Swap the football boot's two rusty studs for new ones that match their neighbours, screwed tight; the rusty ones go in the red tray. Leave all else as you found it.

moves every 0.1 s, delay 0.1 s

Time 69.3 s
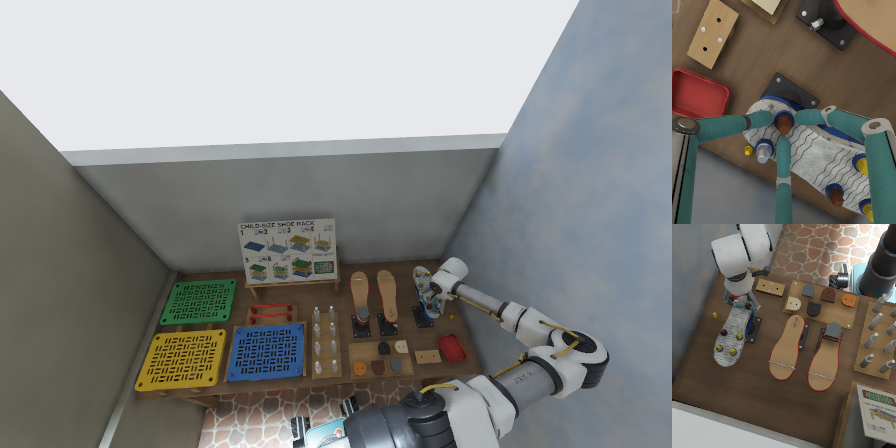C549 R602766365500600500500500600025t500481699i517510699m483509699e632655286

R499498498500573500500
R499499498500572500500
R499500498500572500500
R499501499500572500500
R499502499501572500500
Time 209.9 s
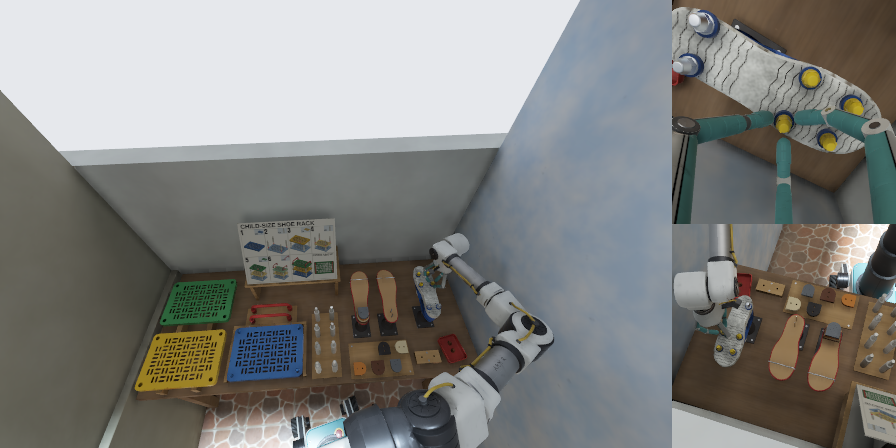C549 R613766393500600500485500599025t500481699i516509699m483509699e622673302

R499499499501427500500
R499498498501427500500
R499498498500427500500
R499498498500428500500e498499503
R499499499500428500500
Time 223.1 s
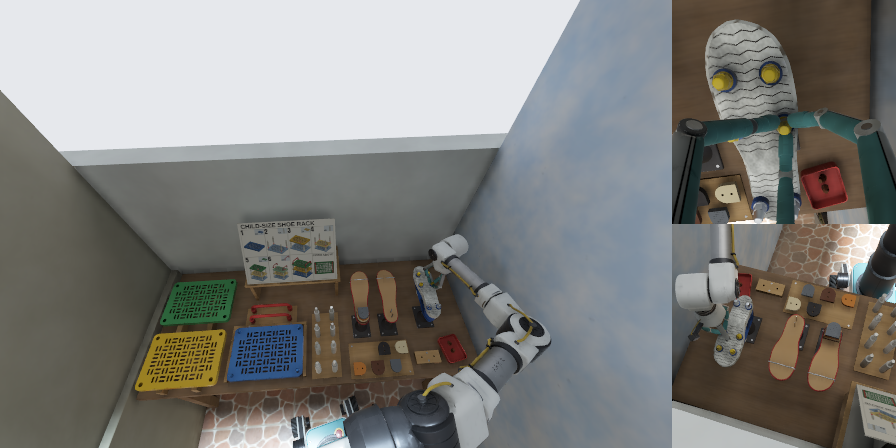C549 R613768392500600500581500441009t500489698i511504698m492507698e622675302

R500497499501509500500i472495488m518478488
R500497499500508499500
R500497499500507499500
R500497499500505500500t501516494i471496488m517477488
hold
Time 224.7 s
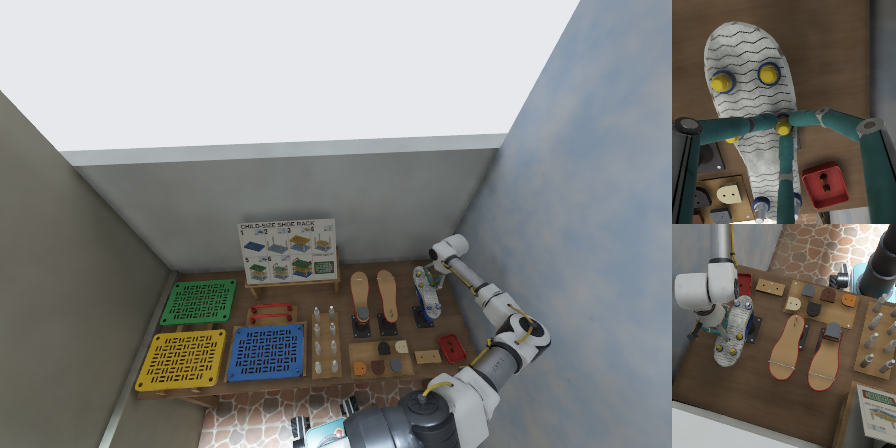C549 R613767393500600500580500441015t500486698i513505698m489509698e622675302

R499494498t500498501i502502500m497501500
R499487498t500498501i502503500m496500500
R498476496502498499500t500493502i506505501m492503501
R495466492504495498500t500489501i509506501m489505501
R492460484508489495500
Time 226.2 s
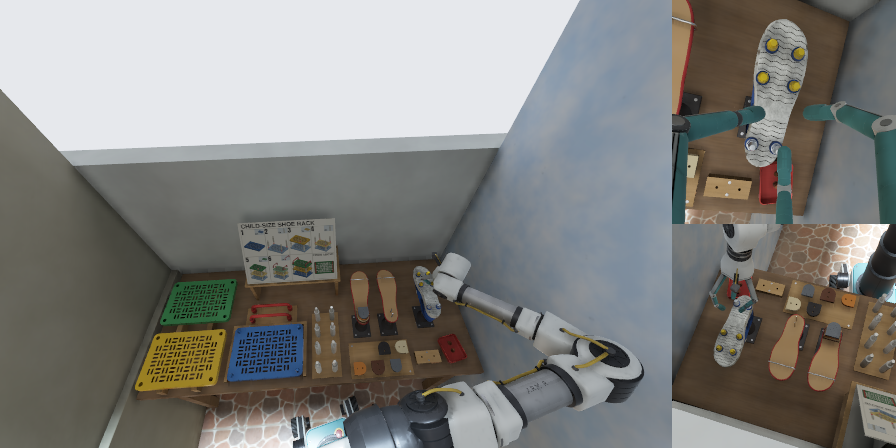C549 R605741378516594530597491478045t500472700i525514700m475515700e634644278

hold
hold
hold
hold
hold
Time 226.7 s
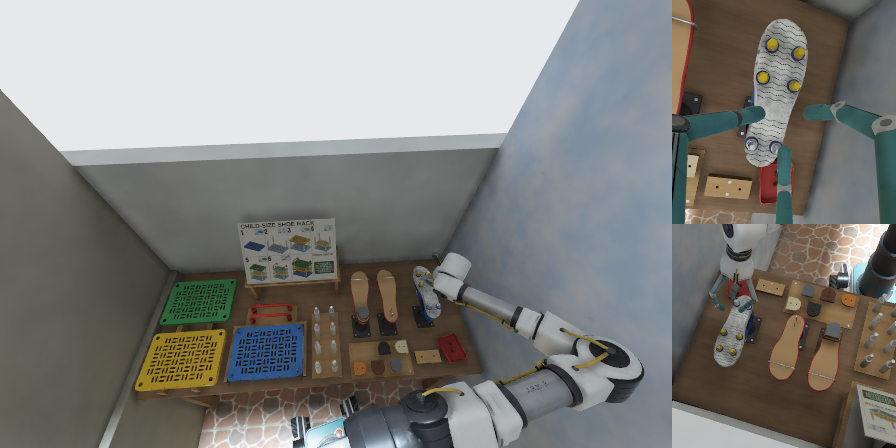C549 R605741378515594530597491478045t500472700i525514700m475515700e634644278

hold
hold
hold
hold
hold
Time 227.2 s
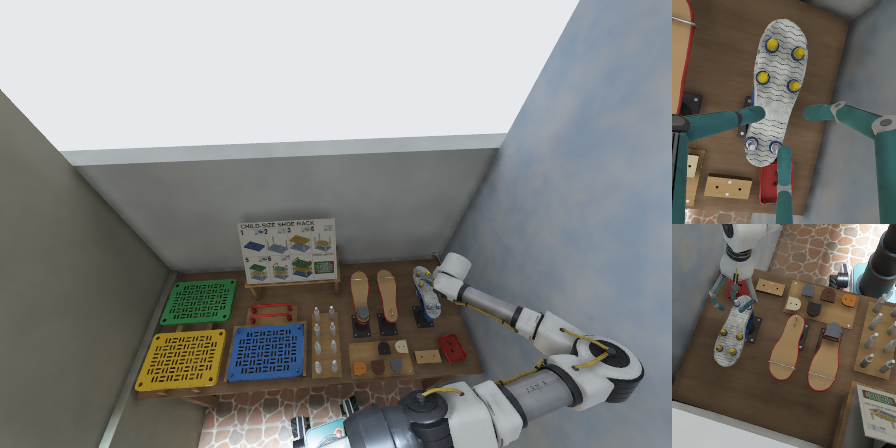C549 R605741378515594530597491478045t500472700i525514700m475515700e634644278

done
